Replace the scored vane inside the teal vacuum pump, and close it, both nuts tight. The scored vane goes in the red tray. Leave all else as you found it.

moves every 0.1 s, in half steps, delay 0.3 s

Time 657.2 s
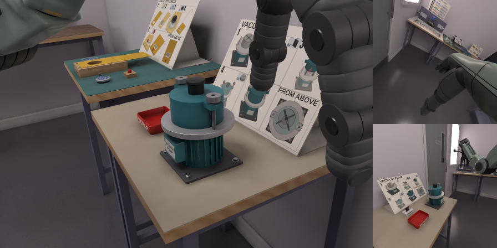C526 R520519296510599495527492404115t519487648i527625649m505626650r484626645e435513350

hold
B495500500
B483500500
B471500500
B467500500
B471500499
B483500499
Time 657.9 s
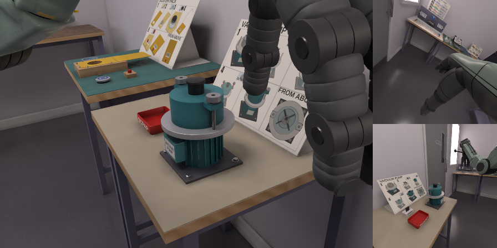C526 R515520293509599494528492404115t519487648i527625649m505626650r484626645e429513347

hold
hold
hold
hold
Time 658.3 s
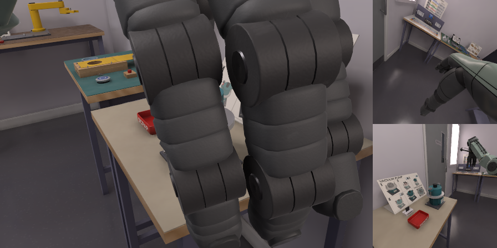C526 R506519287510599495527492404115t519487648i527625649m505626650r484626645e422513343

hold
hold
hold
hold
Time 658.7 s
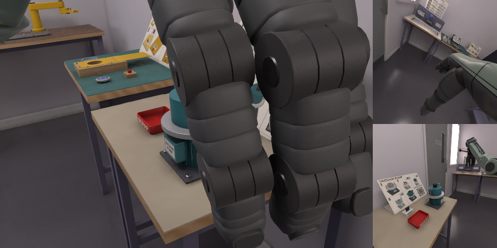C526 R507519288510599495527492404115t519487648i527625649m505626650r484626645e422513343

R500500500
Ri501500500m501500500r500485501
Ri502500500m502500500r500454492
Ri503500500m502500500r502428461
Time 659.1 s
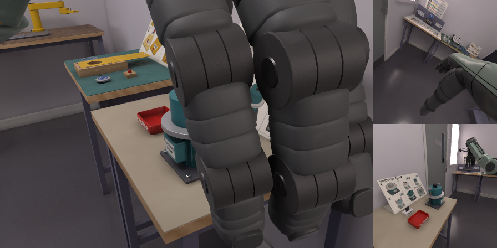C526 R508519288510599495527492404115t519487648i527625649m505626650r484626645e422513343

Rm502500500r503440441
Rr503470448
hold
Rr500499492
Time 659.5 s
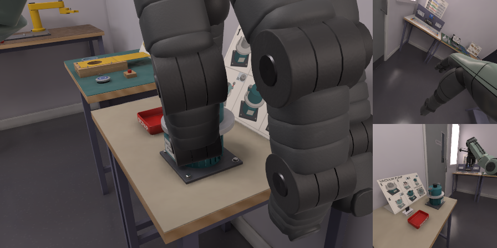C526 R507519288510599495527492404115t519487648i530625649m507626650r485554610e422513343

Rt500501500i500498501m500499500r500500494
R500500513t500504501i500493501m500496500
R496500528501498498500t500507501i500490501m500492500
R492502550500494494500t500509501i500489500m500490500
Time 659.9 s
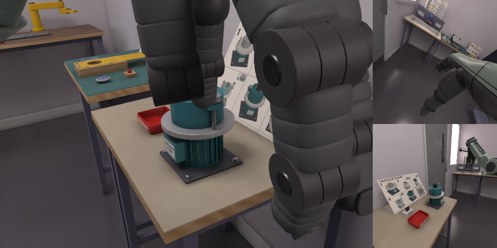C526 R507519288510599495527492404115t520487648i530625649m508626650r486548583e422513343

R489502570502492491500t500511500i500490499m500489500
R487504583502492491500t500511500i500490500m500489500
R487506585502490491500t500511500i501490500m500489500
R489508582502490491500t500511500i501489500m500489500
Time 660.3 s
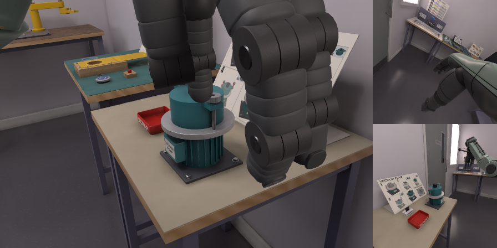C526 R506519298514599496531492405096t520497649i530611650m508615650r487548580e419518348

R489508582504490491500t500511500i500489500m500489500
R487510583503490489500t500511500i500489500m500489500
R487510583501488489500t500510500i500489500m500489500
R487510583501488489500t500510500i500489500m500489500
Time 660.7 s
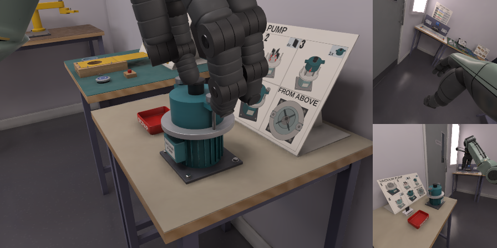C526 R503521317522598498537490408069t520511649i531598650m508601650r487548579e411525356

R489512582503490489500t500509500i500495500m500490500
R489512582503490489500t500508500i500496500m500495500
R487512583501488489500t500503500m500496500
R487512583501488489500t500503500
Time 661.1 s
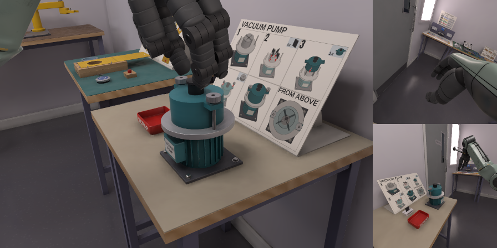C526 R501523336531595501543487411044t520523649i531585650m508587650r487548579e402531364

R489514582500490487500t500503499i500497499m500496499
R489514582500490487500t499500500i499500500m501500500
R487514583501490489500t500501500i500501500m500501500
R489514582501490489500
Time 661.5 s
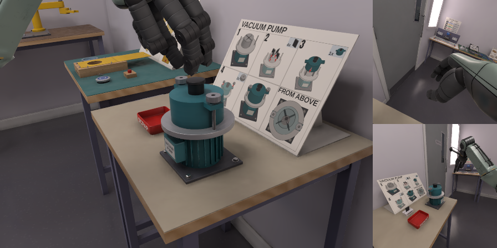C526 R498526354539592503549482415036t520528649i531583650m508583650r487548579e391535370

R489516582499490488500
R489516582499490490500
R488516581500492492500
R490512565500494492500
